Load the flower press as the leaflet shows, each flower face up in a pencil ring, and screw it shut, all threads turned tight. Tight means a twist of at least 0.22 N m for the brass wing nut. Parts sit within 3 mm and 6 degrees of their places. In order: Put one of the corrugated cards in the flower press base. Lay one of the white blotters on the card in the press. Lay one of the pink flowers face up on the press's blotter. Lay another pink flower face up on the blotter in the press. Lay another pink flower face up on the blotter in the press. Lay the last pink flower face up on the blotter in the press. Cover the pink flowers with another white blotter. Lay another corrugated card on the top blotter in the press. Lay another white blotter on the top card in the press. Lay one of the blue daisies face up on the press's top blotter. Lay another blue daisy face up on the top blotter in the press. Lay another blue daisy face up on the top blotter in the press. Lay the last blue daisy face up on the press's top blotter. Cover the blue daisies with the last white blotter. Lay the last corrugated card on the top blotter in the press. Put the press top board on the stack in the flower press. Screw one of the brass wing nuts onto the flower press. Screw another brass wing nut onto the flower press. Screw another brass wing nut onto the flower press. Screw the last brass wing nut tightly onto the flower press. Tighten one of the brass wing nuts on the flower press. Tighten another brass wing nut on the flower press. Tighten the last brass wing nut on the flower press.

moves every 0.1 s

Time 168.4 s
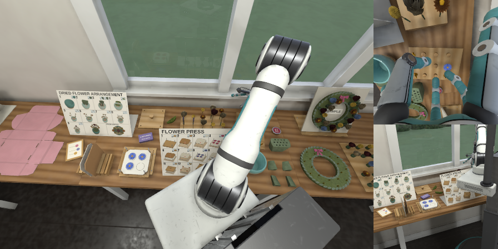C555 R591692410488599500590511543042t500471646i613464629m517523647r483523647l387464629e558566341

R537552511500495495500
R533553514501495494500
R529553517501495493500
R521547517501495494500
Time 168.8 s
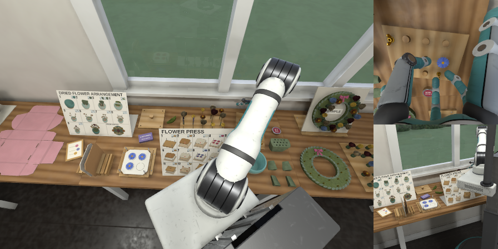C555 R606715415494600499587506550042t500471646i613464629m517523647r483523647l387464629e567587350

R514536515502496494500
R507519509
R501506503
hold
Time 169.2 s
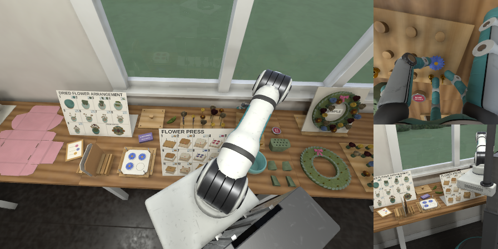C555 R611725419499600500585501553042t500471646i613464629m517523647r483523647l387464629e568597353

hold
hold
hold
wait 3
R498498498
